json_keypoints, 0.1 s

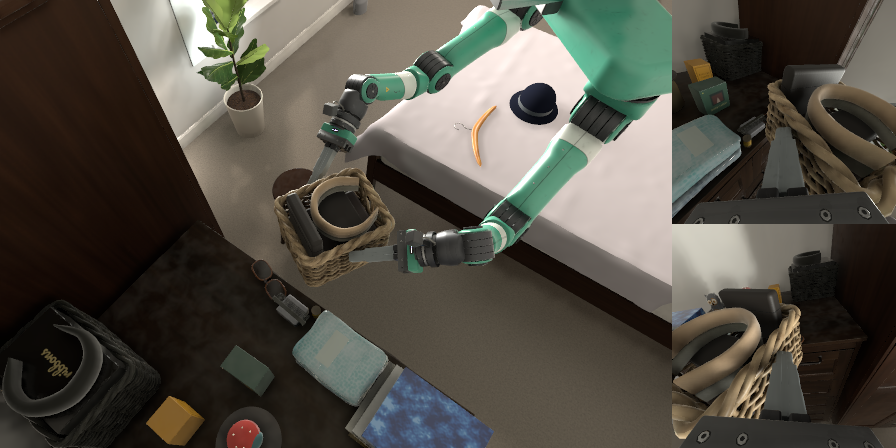R 633 155 1433, 61 66 -44, 62 -74 -25, 0. L 583 358 1433, 84 -30 -44, -20 -95 25, 0. Base. Camera 708 715 2243, -11 -48 -87, -98 22 1
{"right": {"points": [559.6, 76.6, 1486.5, 626.8, 162.8, 1435.9, 639.2, 147.9, 1430.9]}, "left": {"points": [481.4, 394.4, 1486.3, 580.8, 348.9, 1435.7, 584.8, 367.9, 1430.6]}, "base": [0.0, 0.0, 0.000]}

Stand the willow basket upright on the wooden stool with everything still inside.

{"right": {"points": [558.4, 83.5, 1488.5, 623.9, 171.9, 1439.6, 636.6, 157.4, 1434.4]}, "left": {"points": [485.6, 388.6, 1488.0, 584.4, 340.2, 1439.1, 588.9, 358.9, 1433.9]}, "base": [-20.5, -5.4, 0.000]}
